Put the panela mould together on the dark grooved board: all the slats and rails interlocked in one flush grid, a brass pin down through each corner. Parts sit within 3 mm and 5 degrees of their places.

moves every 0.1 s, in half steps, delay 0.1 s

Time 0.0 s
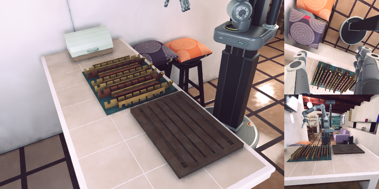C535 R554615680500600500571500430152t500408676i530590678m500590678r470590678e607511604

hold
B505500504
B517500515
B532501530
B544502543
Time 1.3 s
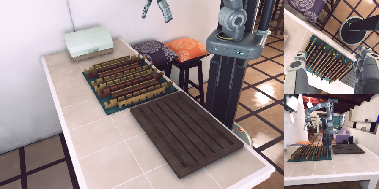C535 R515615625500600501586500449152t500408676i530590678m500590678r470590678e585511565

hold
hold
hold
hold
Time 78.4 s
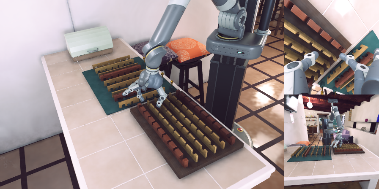C535 R497675482487599507412486545063t500447676i530625657m500534678r470624657e561536520

R484500560503536503500t500512500m500488500
R482500558503536503500t500512500m500495500
R485500558503536503500t500512500m500495500
R487500560503536503500t500512500m500496500
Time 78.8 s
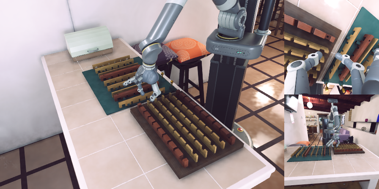C535 R493675497488598513431483570036t500461676i530625657m500521678r470624657e561535521

R485504558503534503500t500513500
R484510554503532503500t500513500
R488520544504526501500t500502499m500498499
R492530528503518500500t500503498i500498502m500493497r500498502e480518497
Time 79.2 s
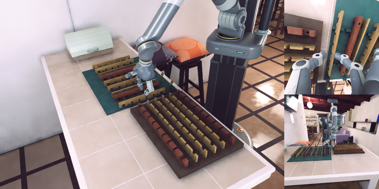C535 R490677510490598517451480585019t500475676i530625657m500517678r470624657e559537521

R496530516501510501500t500504500i500500501m500500499r500501500e482518499
R499516507t500504499i500499501m500496499r500500501e491510497
R501506501t500509498i500495505m500490497r500496504
Rt500512495i500492507m500482492r500492506
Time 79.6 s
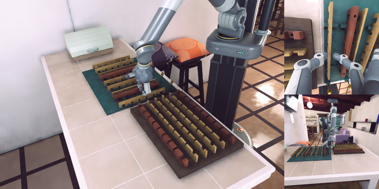C535 R489682513491598519457479588013t500477675i530625657m500514677r470624657e557539521

Rt500512496i500491507m500483493r500492506
Rt500497502i500505496m500509504r500504497
Rt500497503i500507494m500514505
Rm500513505r500507494
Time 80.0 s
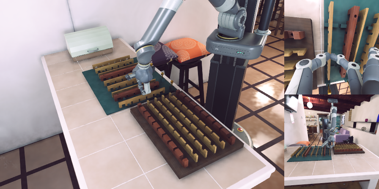C535 R489682513491598519457479588000t500483674i530619662m500507675r470621661e557539521

Rm500507502
R499510499r500502498
R497526497i500501499r500504496
R497532497
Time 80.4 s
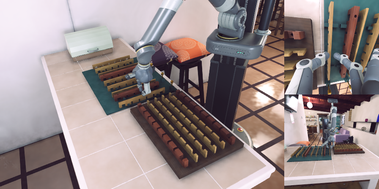C535 R489682512491598519457479588012t500481676i530624658m500517678r470621660e556540520

R499526499
R500514500
hold
hold
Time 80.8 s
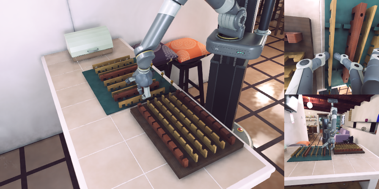C535 R488688512491598519457479588012t500481676i530623658m500517678r470622660e554544519

Rt500504500m500496500r500503497
Rt500505500m500495500
hold
Rt500505500m500495500
Rt500503499i500501499m500494498r500503497
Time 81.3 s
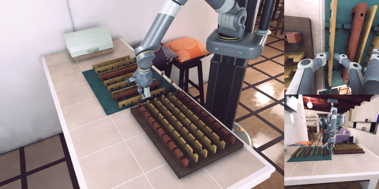C535 R488688512491598519457479588006t500484676i530623658m500514678r470621660e554544519

Rt500510495i500498502m500483492r500500499
Rt500516492i500494505m500474486r500496503
Rt500518491i500491507m500473485r500494505
R500498500i500490507m500473486r500494504
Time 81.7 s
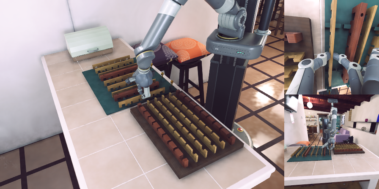C535 R488688512491598519457479588002t500486675i530621661m500511677r470617664e554544519

R500488500i500493505r500496503
R501476501r500496502
R501454501i500501499r500494504
R501434499r500496503
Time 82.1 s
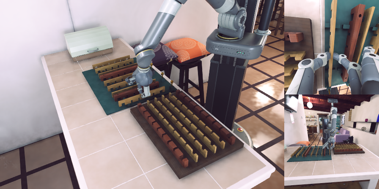C535 R488686512491598519457479588001t500486675i530606671m500511677r470611668e555542519

R508430489i500502498r500494503
R518440476r500497502
R533458449500500497500r500499500
R547476429r500497501
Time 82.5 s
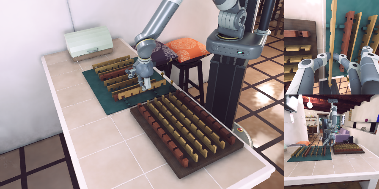C535 R490672510490598518457479588001t500486675i530602674m500511677r470604673e562534522

R556490417499500499500r500498501
R560498413r500496502e529498473
R560500413r500496502
R557500413499500499500
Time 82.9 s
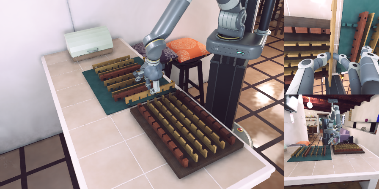C535 R502668492491598518457480588001t500486675i530602674m500511677r470602673e570532516

R558502412
R560500413499500499500r500497501
R558500414
R558500414496498499500
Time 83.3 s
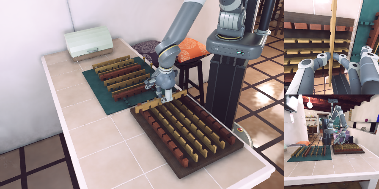C535 R515668473492598517457481588001t500486675i530602674m500511677r470598675e576534509

R558500414r500498501
R558500414e521516470
R560500413499500499500
R560500413
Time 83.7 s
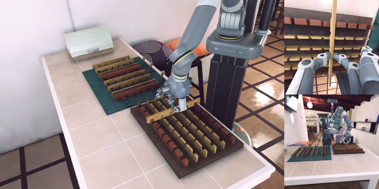C535 R528668454492599515456483588001t500486675i530602674m500511677r470595676e582537502

R558498414497500500500
R558500414496500499500
R554502419
R550506426
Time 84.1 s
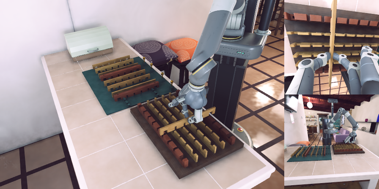C535 R541668435493599514456484589001t500486675i530602674m500511677r470595677e587542494

R538514444
R522520466
R507516487
R501508499
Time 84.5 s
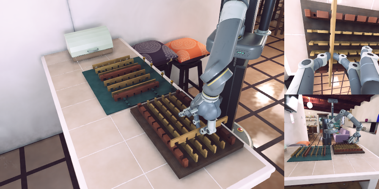C535 R550672422493599514456485589001t500486675i530602674m500511677r470595677e591550487

hold
hold
hold
hold
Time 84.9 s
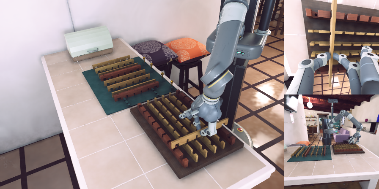C535 R550672422493599513456485589001t500486675i530602674m500511677r470595677e591550487

R497512500
R496524499499500499500
R497528500
R499524501
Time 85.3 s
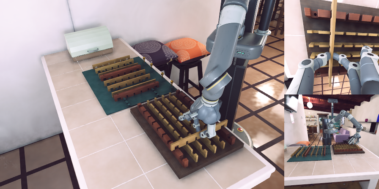C535 R549676422494599513456486589001t500486675i530602674m500511677r470595677e590552486

R500520503
R500516500
R499510499
R497504500
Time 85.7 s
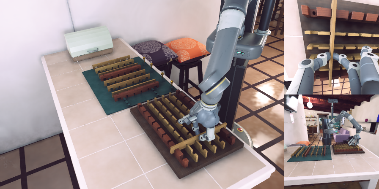C535 R549680422494599513456486589001t500486675i530602674m500511677r470595677e589553485

R501504501
R504504501
R504510501
R501516501e491508497
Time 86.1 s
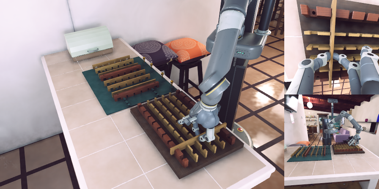C535 R549681422494599513456486589001t500486675i530602674m500511677r470595677e589554484

R501522501
R501522501
R500510500
hold
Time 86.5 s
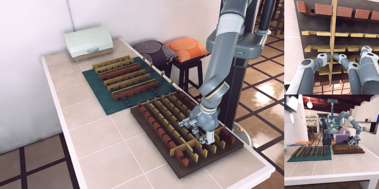C535 R549684422494599513456486589001t500486675i530602674m500511677r470595676e588556484

hold
Rt500509496i500503498m500486494
Rt500499500i500501500m500499500r500501500
Rt500498500m500501500r500501500
Rt500497500m500502500r500499500
Rt500496500m500503500r500499500
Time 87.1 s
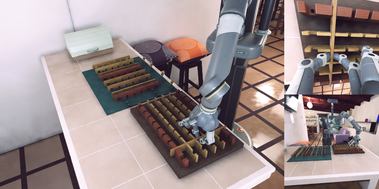C535 R549684422494599513456485589004t500485675i530601674m500513678r470596676e588556483

Rt500496500m500504500r500501499
Ri500504498r500505497
R499504501497500500500r500506497
hold
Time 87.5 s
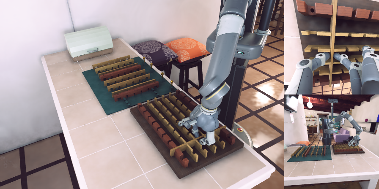C535 R550684422494599514456485589013t500481675i530605673m500517678r470598675e588556483

Rr500503499
R499494499r500502499
R501484499i500502499r500501500
R499470504t500496500i500509494m500504500r500511493
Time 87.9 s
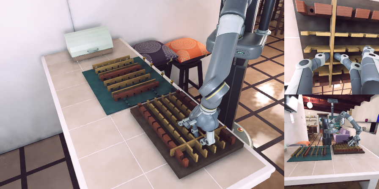C535 R549684422494599513457486589013t500480675i530604673m500518678r470603672e588555484

R493460510i500515489r500515490
R481464529t500496501i500511492r500516489
R465478553m500502500r500512491
R453490574503500500500i500505496r500508494
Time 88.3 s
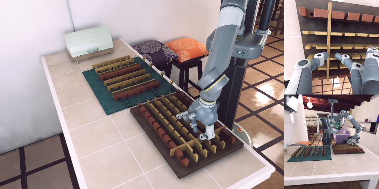C535 R547677425494599512456486589020t500477675i530615666m500521678r470616664e588550487

R446496584i500505496
R443498587i500505496r500503498
R444500588i500505496e469472540
R444500588501500501500i500505495e468476539
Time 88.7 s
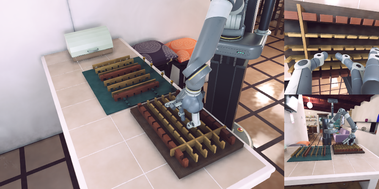C535 R536676442493599513456485589022t500476676i530619662m500522678r470623658e584543495

R444500588
R444500588503500500500i500504496
R444500588
R443500587
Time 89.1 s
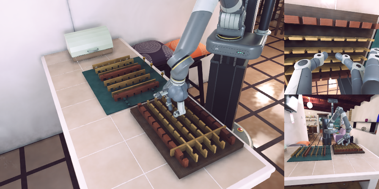C535 R524676462493599514456484589022t500476676i530620661m500522678r470624657e577538503

R443498587501500501500
R444500588
R444500588i500505496
R444500588501502501500
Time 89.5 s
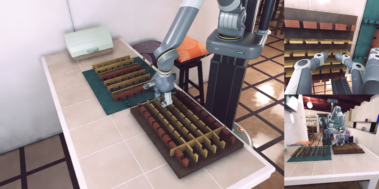C535 R511676481493599515456484588022t500476676i530621660m500522678r470624657e571535511

R444500588e468496539
R444500588503500500500i500501499e467498540
R443498587e467502537
R443500587501500501500e468502536
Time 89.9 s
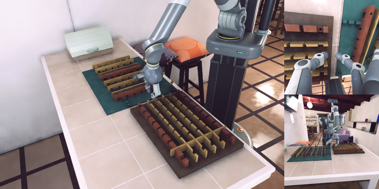C535 R499676501493599516457483588022t500476676i530625657m500522678r470624657e564535519

R443500587e469504537
R447504585501500501500e468508536
R451508578e468512533
R461518560501500501500e471516522
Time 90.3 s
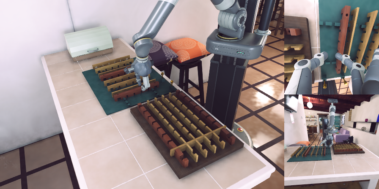C535 R487676520492598516456482588022t500476676i530625657m500522678r470624657e556536528

R476530536e473520507
R492530514e482518499
R497516503e493510496
R500504500e500504497
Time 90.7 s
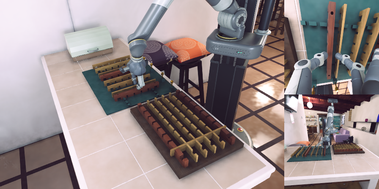C535 R481682529492598517456482588022t500476676i530625657m500522678r470624657e550539531

Re501500499
hold
hold
hold
R499518499
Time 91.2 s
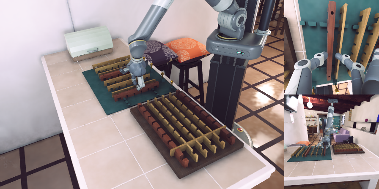C535 R481682529492598517457481588022t500476676i530625657m500522678r470624657e550540530

R497534497501500501500
R497532497
R499520499
hold
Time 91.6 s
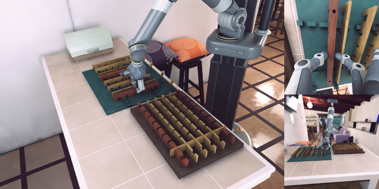C535 R480688529491598518457480588022t500476676i530625657m500522678r470624657e548543528

R501502501
hold
Rt500505500m500496500
Rm500495500
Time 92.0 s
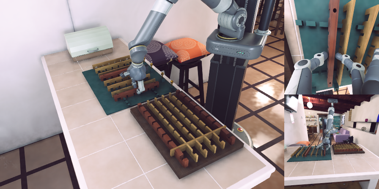C535 R480689529491598518457480588022t500476676i530625657m500522678r470624657e548544528

Rt500506500
Rt500501500m500495500
Rt500504498i500499501m500495498
Rt500511496i500496504m500485494r500495505
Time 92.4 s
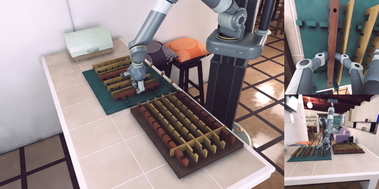C535 R480689529491598517457480588015t500479677i530625657m500518678r470624657e548544528

Rt500518492i500493506m500475488r500493506
Rt500520491i500492507m500473487r500493506
R499498501t500520491i500490508m500473487r500492506
R499488501i500492506r500492506
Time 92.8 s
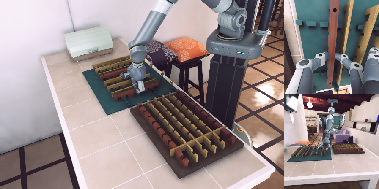C535 R480689529491598517457480588012t500481675i530617664m500516677r470618663e548544528

R500472500t500519492r500492506
R501448501i500495503r500492505
R501430499r500492505
R510430484i500498501r500493504
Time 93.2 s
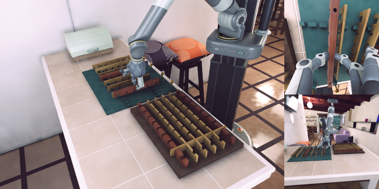C535 R480680529491598517457480588012t500481675i530609670m500516677r470608670e551540529

R522442466i500495503r500492504e535466504
R539462440i500494503
R550480420499500499500r500494503
R557492410i500496502r500494503
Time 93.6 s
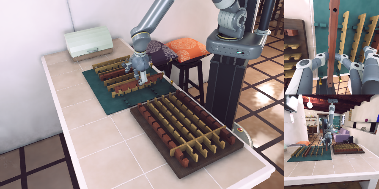C535 R486669519491598517457481588012t500481675i530603673m500516677r470600674e559533530

R560498407i500495502
R558500406
R557500407499500499500i500495502
R558500409i500496502
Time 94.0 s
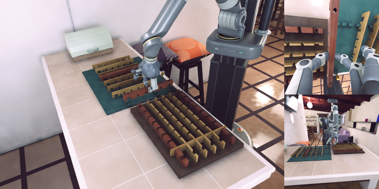C535 R499669499491598517457481588012t500481675i530598675m500516677r470595676e567531521

R558500409499500499500
R560500407
R560500407499500499500e522508469
R558498409
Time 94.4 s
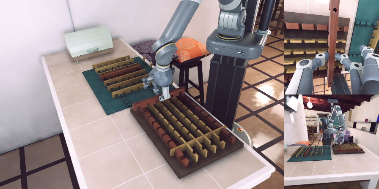C535 R512669478492598516457482588012t500481675i530595676m500516677r470595676e574533513

R557498410
R557500407499500499500
R560500407
R558500409
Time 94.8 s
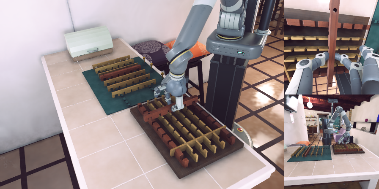C535 R525669458493599516457483589012t500481675i530594677m500516677r470595676e579536505

R558500409497498500500
R558500406
R558500409499500499500e518530464
R558498409
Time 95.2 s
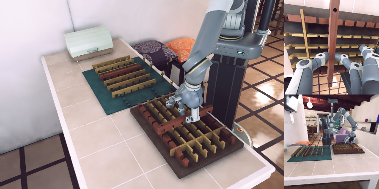C535 R538669438493599515456483588012t500481675i530594677m500516677r470595676e585541496

R557498410496500499500
R557502410
R553506417
R540514439
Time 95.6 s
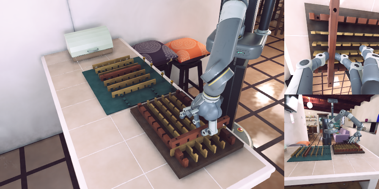C535 R551669418493599514456485589012t500481675i530594677m500516677r470595676e590549487

R524518462
R510514484
R501508496
hold
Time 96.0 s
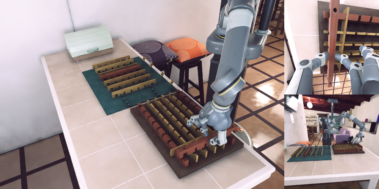C535 R556673410493599514456485589012t500481675i530594677m500516677r470595676e593557482

hold
hold
hold
R497512500501500501500
R496524499504500501500
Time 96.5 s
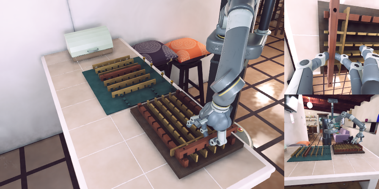C535 R555674411493599513456485589012t500481675i530594677m500516677r470595676e592557481

R499530499
R500526500
R500520500
R500514500
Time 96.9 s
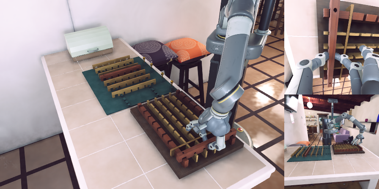C535 R555679410493599515456483588012t500481675i530594677m500516677r470595676e592561479

R497510500
hold
R500504500
R504504501
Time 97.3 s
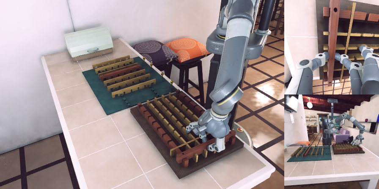C535 R555681410493599515456483588011t500481675i530594677m500516677r470595676e592562479

R503510500503500503500
R500516497507500504500
R499520499
R499518499504500501500
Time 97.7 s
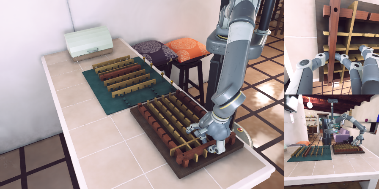C535 R555684410491598518457480588011t500481675i530594677m500516677r470595676e593565477

R500508500
hold
hold
Rt500509497m500485495
